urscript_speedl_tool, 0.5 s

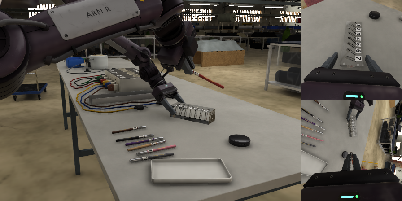R 101 98 694, 41 65 64, 41 -75 51, 7. L 115 317 1038, 60 67 -43, -58 0 -81, 88. Camera 349, 0 26 97, 100 0 0

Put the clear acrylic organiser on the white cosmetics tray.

speedl(in_tool([0.000, 0.000, 0.000, 0.00, 0.00, 0.00]), a=5) # right
rq_move(255) # right
speedl(in_tool([0.000, -0.002, 0.011, 0.00, 0.00, 0.00]), a=5) # left
rq_move(144) # left
